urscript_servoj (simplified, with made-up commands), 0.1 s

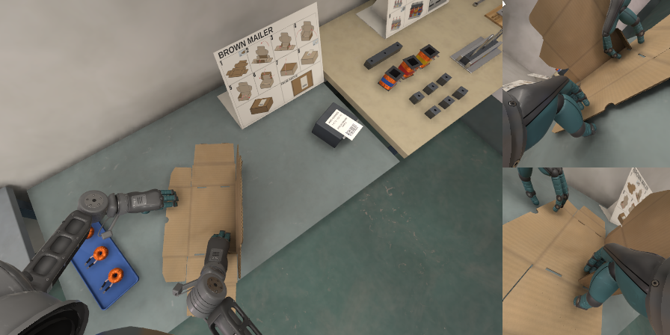R joints -11 4 -70 92 140 64 -123, 197 136 797, 1 -3 -100, 93 37 0, 57, tips 15 9 124, 20 80 125, 4 84 125, -12 85 122. L joints -42 22 20 98 96 -54 -105, 252 366 803, 26 -16 -95, -59 75 -29, 40, tips 15 -20 124, 21 -75 125, 4 -74 125, -13 -75 122. Torso joints 501. Base. Head 26 69. Camera 211 25 1639, 33 16 -93, 44 -90 0
right: servoj([-0.1884, 0.0642, -1.2132, 1.6137, 2.4440, 1.1085, -2.1552])
right: rq_move(103)
right: set_thumb([0.015, 0.009, 0.124])
right: set_index([0.020, 0.080, 0.125])
right: set_middle([0.004, 0.084, 0.125])
right: set_ring([-0.012, 0.085, 0.122])
left: servoj([-0.7309, 0.3789, 0.3551, 1.7116, 1.6701, -0.9499, -1.8320])
left: rq_move(150)
left: set_thumb([0.015, -0.020, 0.124])
left: set_index([0.021, -0.075, 0.125])
left: set_middle([0.004, -0.074, 0.125])
left: set_ring([-0.013, -0.075, 0.122])
set_torso([0.501])
set_base([0.000, 0.000, 0.0000])
set_head([0.4520, 1.1987])

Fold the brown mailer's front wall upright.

right: servoj([-0.1856, 0.0603, -1.2087, 1.5913, 2.4678, 1.1113, -2.1689])
right: rq_move(88)
right: set_index([0.022, 0.090, 0.126])
right: set_middle([0.004, 0.085, 0.126])
left: servoj([-0.7243, 0.3689, 0.3378, 1.7149, 1.6581, -0.9377, -1.8275])
left: rq_move(145)
left: set_thumb([0.014, -0.018, 0.125])
set_torso([0.499])
set_base([0.000, 0.000, -0.0004])
